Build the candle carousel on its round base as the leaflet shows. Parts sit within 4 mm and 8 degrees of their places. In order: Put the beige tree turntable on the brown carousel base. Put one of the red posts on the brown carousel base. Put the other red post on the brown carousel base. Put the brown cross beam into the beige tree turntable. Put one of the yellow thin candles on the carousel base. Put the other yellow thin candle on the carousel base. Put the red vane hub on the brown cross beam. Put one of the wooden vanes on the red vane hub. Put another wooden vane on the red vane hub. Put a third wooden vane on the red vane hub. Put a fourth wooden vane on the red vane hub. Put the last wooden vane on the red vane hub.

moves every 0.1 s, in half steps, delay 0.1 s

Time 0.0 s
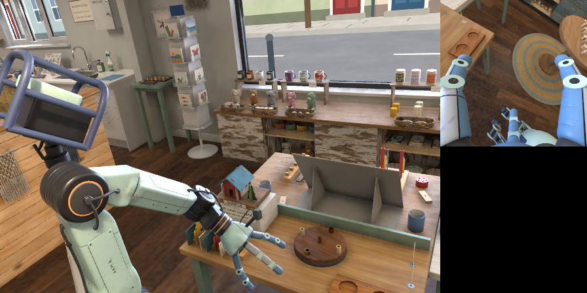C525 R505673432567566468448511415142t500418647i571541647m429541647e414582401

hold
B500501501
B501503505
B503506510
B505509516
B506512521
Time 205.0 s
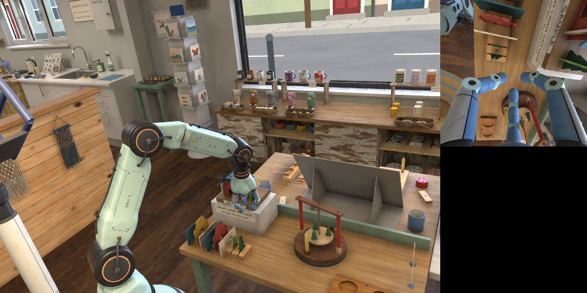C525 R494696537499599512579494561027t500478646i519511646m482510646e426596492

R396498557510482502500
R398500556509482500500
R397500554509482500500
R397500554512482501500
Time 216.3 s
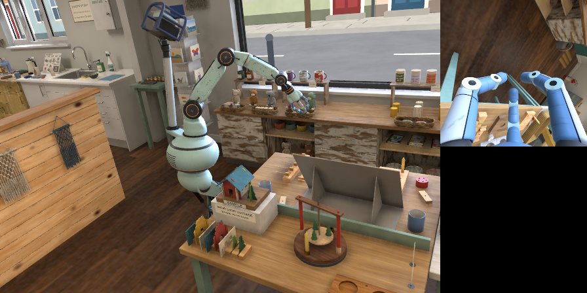C525 R602699774551586495575453454027t500478646i519511646m482510646e495604789

B569494444
B571493444
B573493442
B573493441
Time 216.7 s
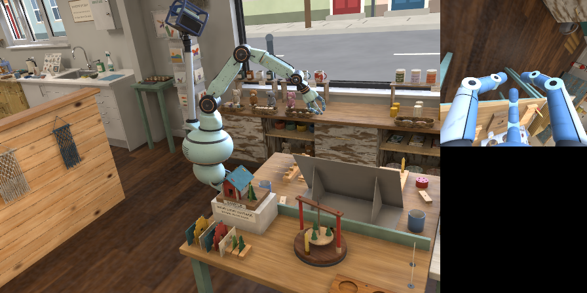C525 R623699761550586487567453443027t500478646i519511646m482510646e520604793

B573493441
B574493440
B575493440
B575493440
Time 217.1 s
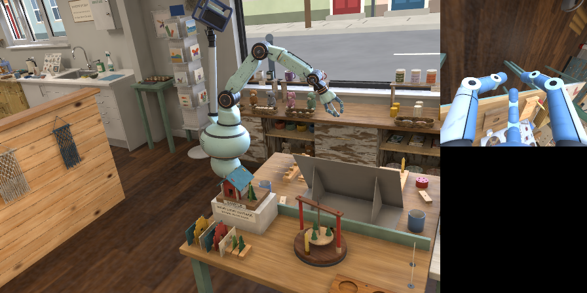C525 R644699743546586478555453431027t500478646i519511646m482510646e548604793

B575493440
B575493440
B573493442
B573493441
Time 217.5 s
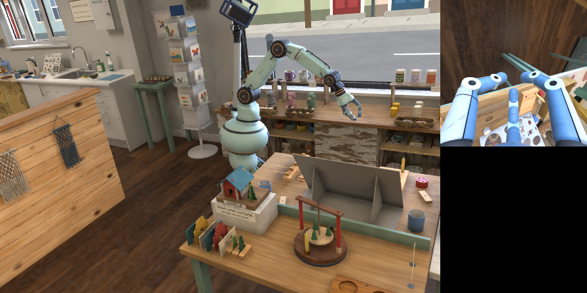C525 R659699724542586471544453423027t500478646i519511646m482510646e576604788

B571493443
B570494444
B568494445
B566494447
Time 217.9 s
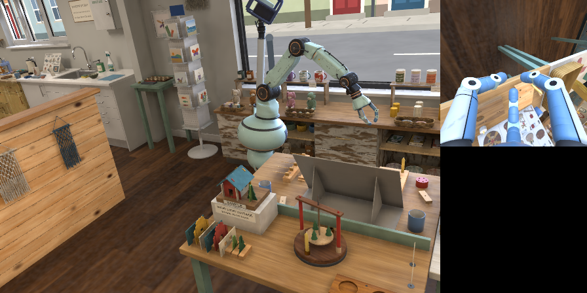C525 R672699701536586464530453417027t500478646i519511646m482510646e601604779

B564494449
B562495450
B559495452
B556496455
